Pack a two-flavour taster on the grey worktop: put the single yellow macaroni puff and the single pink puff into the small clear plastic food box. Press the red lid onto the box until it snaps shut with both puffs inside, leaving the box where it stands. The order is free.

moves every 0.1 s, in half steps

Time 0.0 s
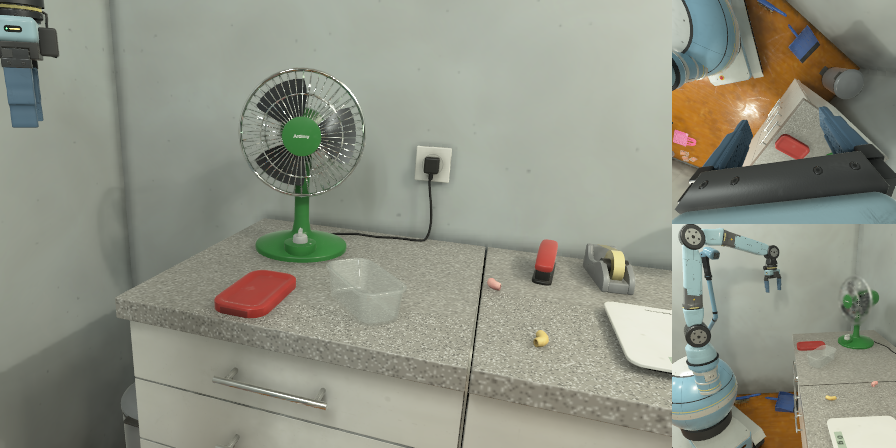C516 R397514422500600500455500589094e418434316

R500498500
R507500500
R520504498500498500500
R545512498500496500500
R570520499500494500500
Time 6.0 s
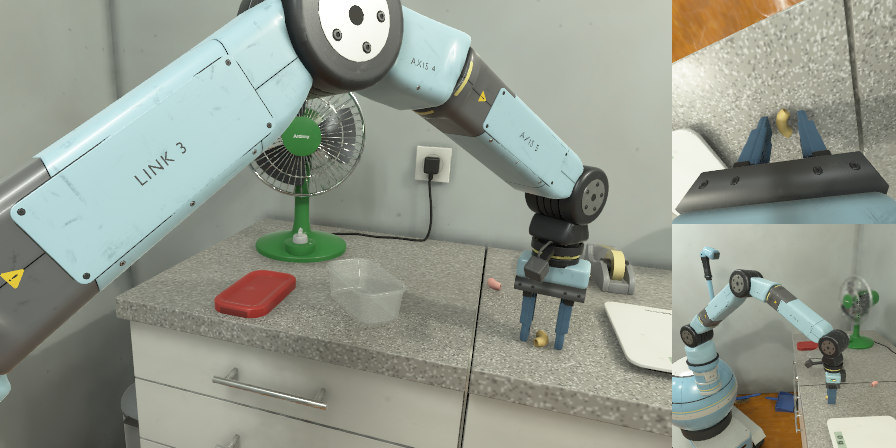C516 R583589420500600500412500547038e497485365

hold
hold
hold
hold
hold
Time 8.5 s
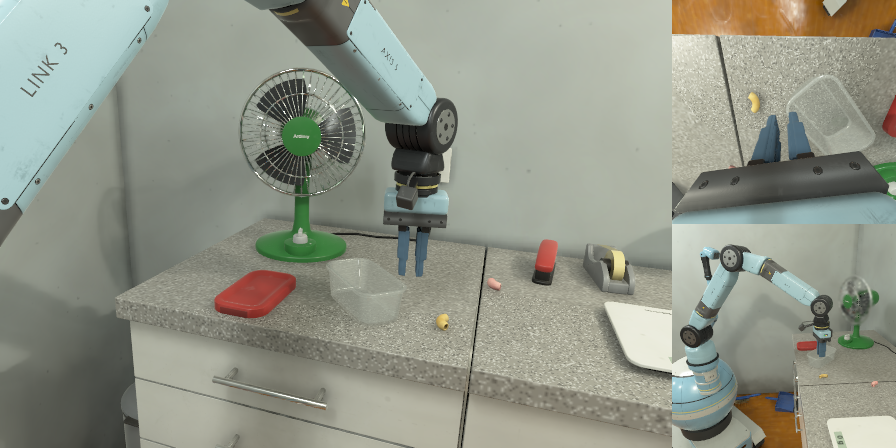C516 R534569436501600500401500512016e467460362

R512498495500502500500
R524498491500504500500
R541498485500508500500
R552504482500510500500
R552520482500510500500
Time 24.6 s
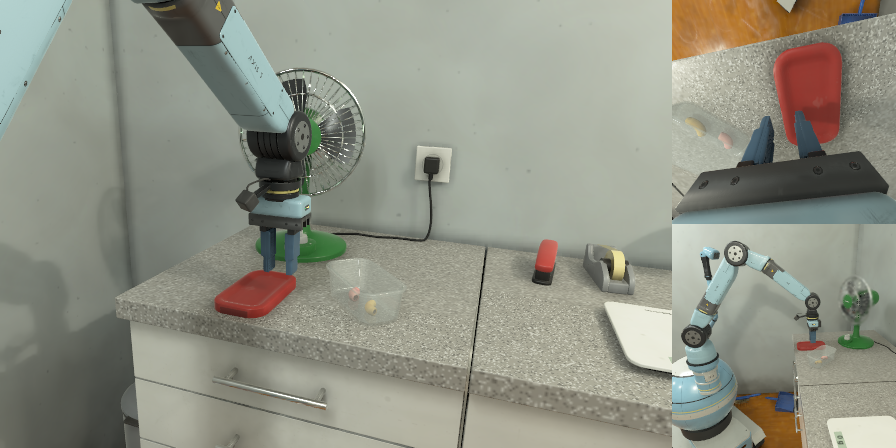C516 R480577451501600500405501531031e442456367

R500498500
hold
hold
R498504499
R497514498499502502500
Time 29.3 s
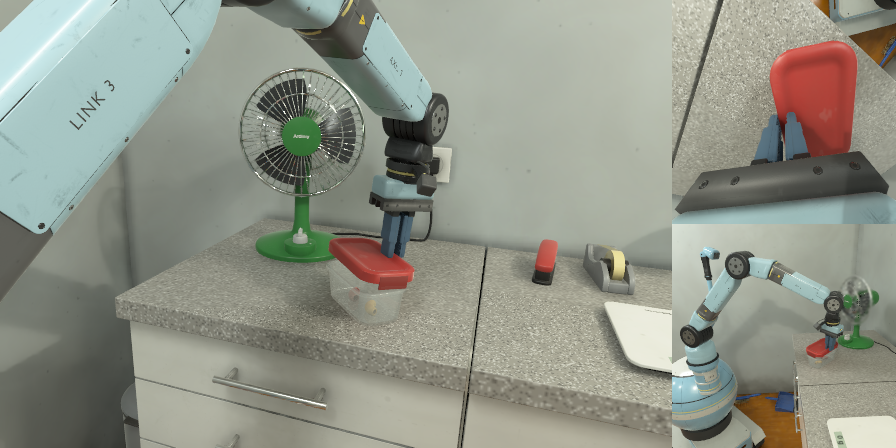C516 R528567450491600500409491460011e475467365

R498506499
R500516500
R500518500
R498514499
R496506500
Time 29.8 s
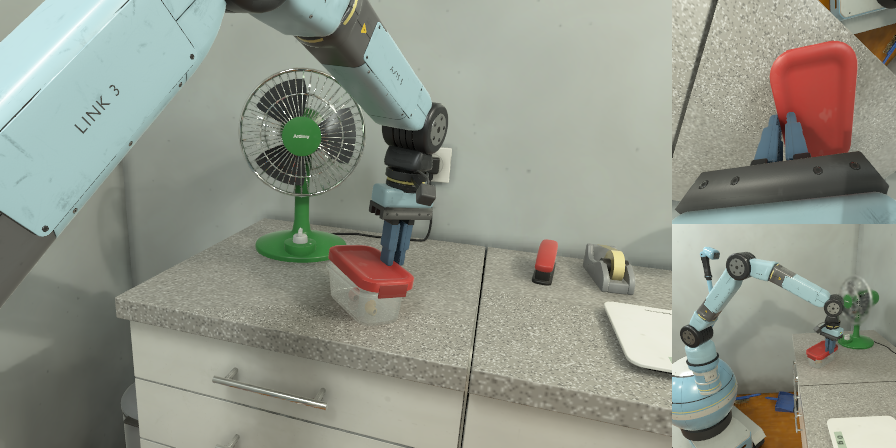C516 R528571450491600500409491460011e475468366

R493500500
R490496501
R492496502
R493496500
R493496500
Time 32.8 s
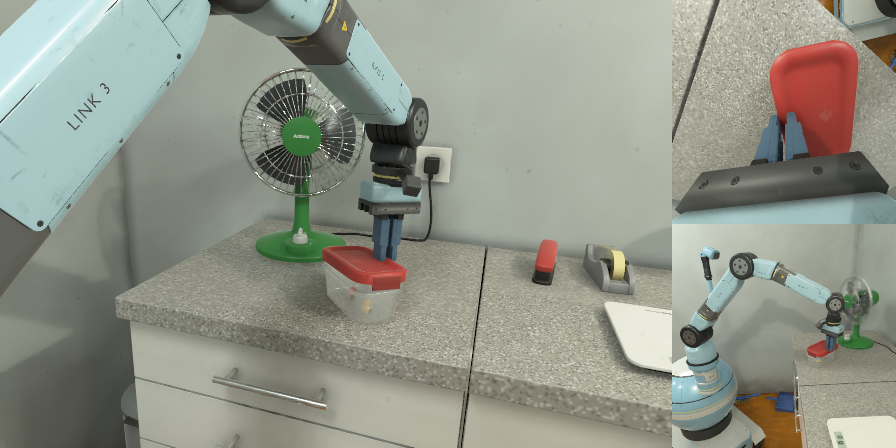C516 R525570453497600495409495459011e471468370

R497506498
R496500495
R495498493
R496498491
R498496492
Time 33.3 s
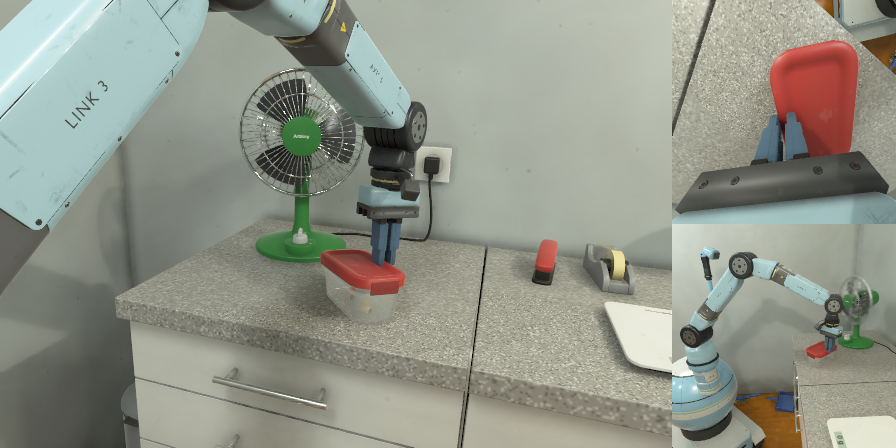C516 R524571451497600495409495459011e471468369

R497496494
R496498495503500499500
R496498495504500498500
R498498496505500496500
R498500496506500497500
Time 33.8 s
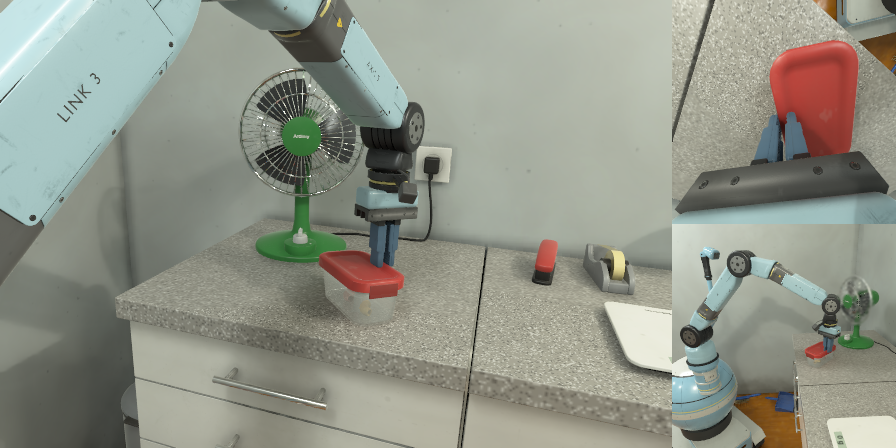C516 R524572450498600497409497458011e470466367

R499500495507500495500
R497500494506500494500
R498500496505500496500
R498502499
R498500499
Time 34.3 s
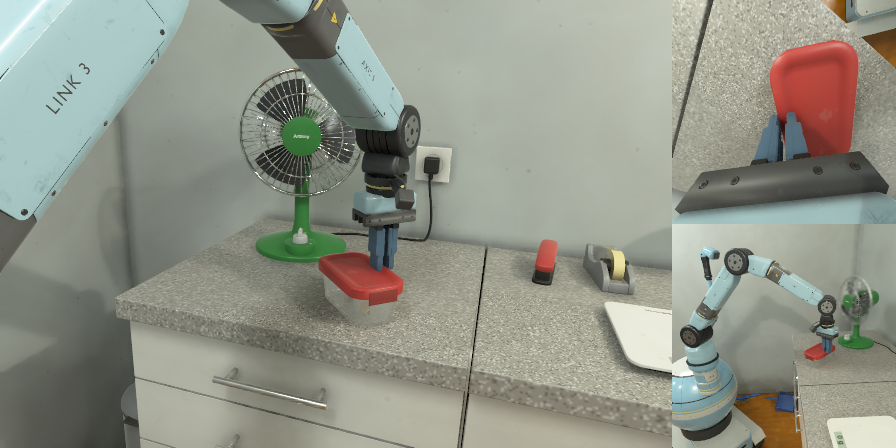C516 R524573449502600502409502459011e468464365

hold
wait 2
R500496500501500498511
hold
hold
R498498499
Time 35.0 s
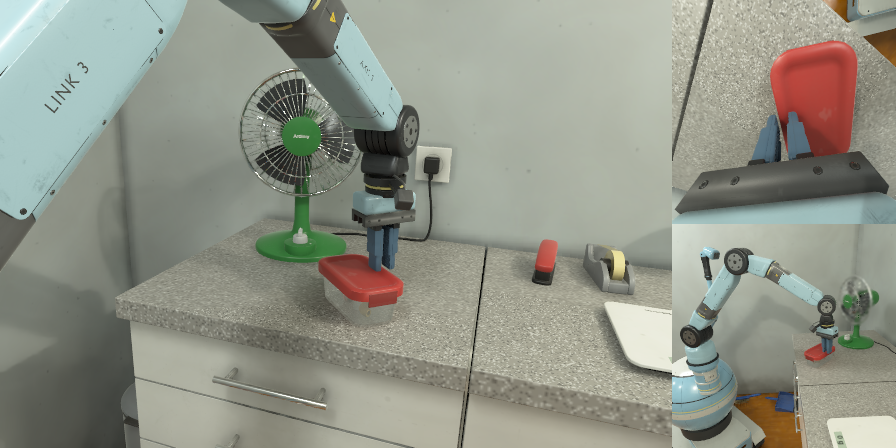C516 R524573449502600502409503458019e468463365

hold
hold
R495492497
R491482495
R474480489499500502500
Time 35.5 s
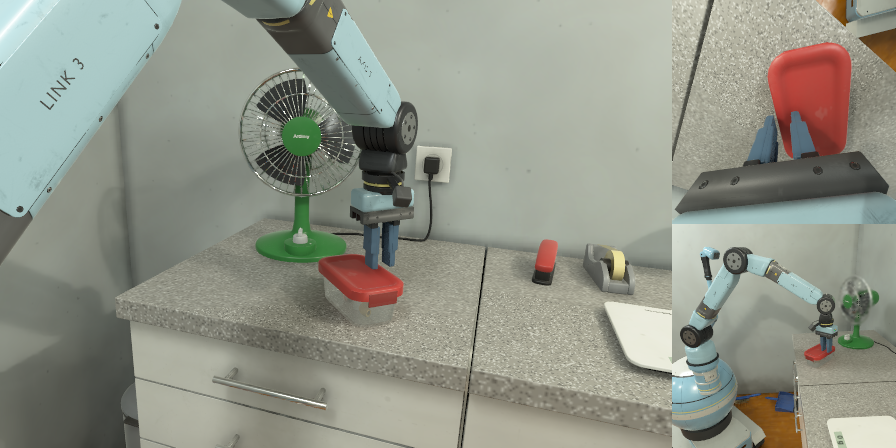C516 R522571449502600502409503459022e467462364

R450488478496500502500
R446502478496500502500
R465512484
R486520492499500502500
R497518498
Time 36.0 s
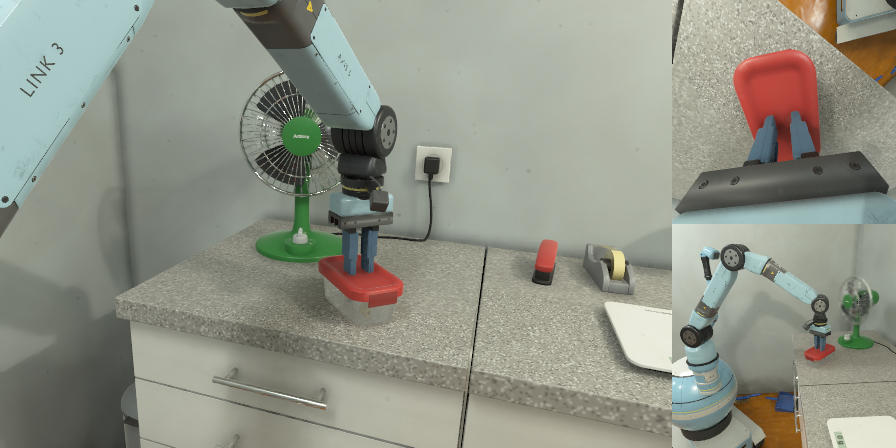C516 R514574445501600501409501458022e463459362

R498516499
R498514499
R500516500
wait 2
R498506499
R498492499
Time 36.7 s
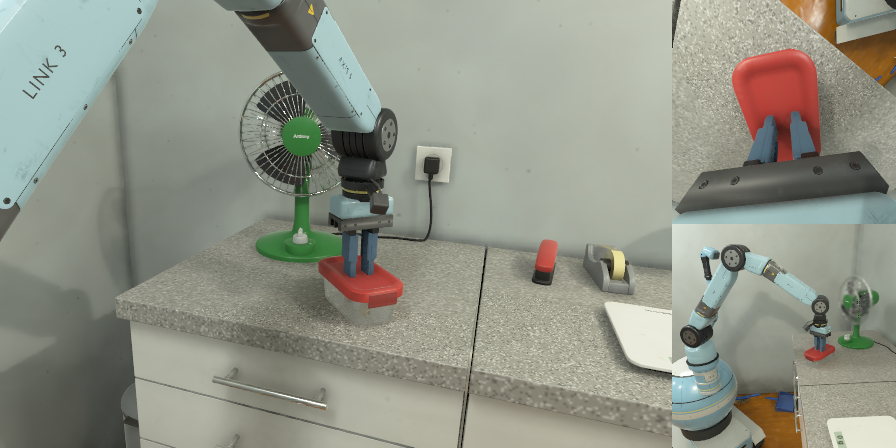C516 R514574445500600500409500458022e464460362

R498464499
R498432496500500500540
R492412486500500500540
R485406475500500500540
R480414467500500500540
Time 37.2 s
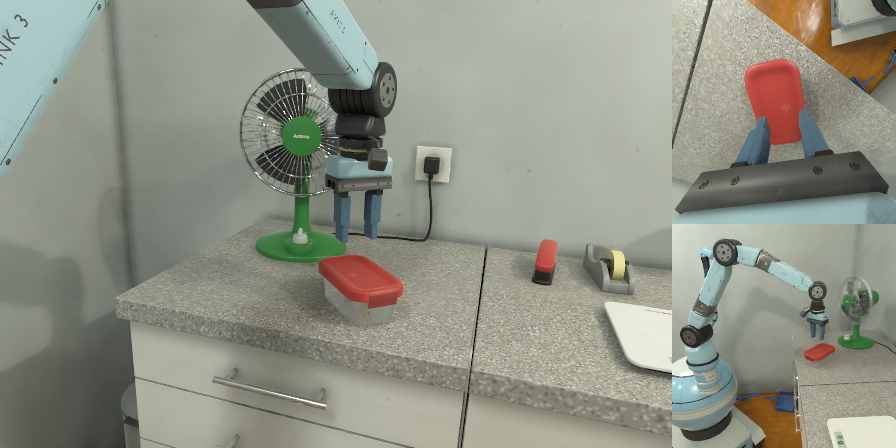C516 R512558442500600500409500458041e459453355

R478430466500500500540
R483452474500500500540e472476472
R489470482500500500535
R493486492
hold
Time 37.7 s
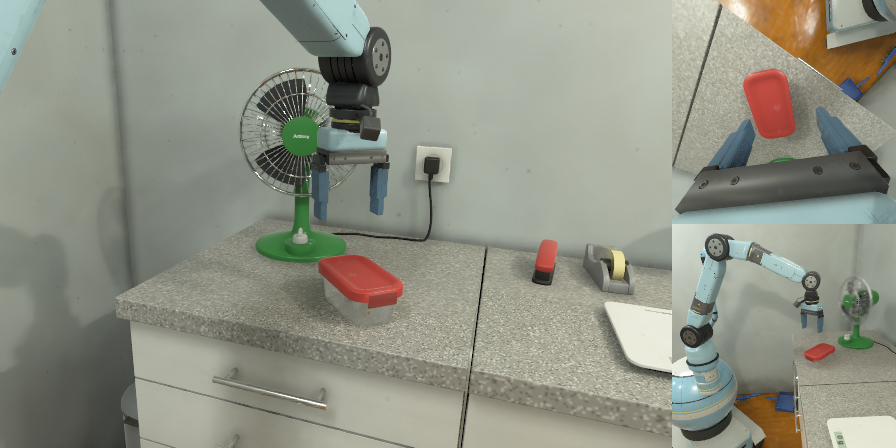C516 R508547436500600501409501458091e454448348

hold
R500496500
hold
hold
hold
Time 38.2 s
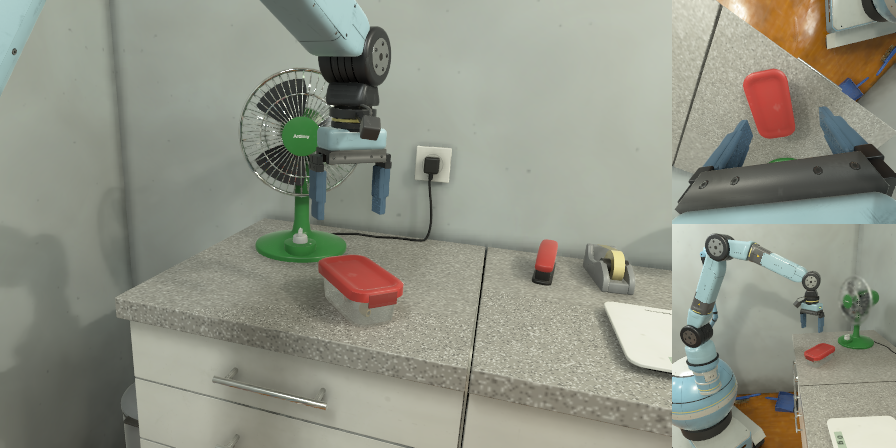C516 R508547436500600500409500458094e454448348

hold
hold
hold
hold
hold
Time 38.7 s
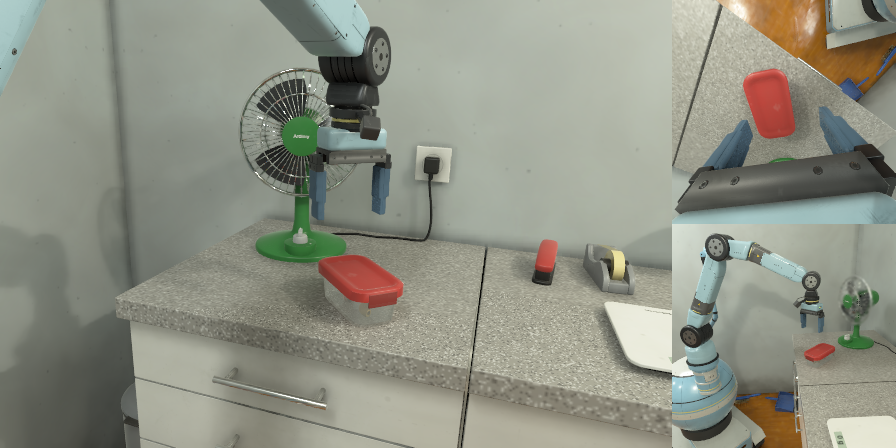C516 R508547436500600500409500458094e454448348

done
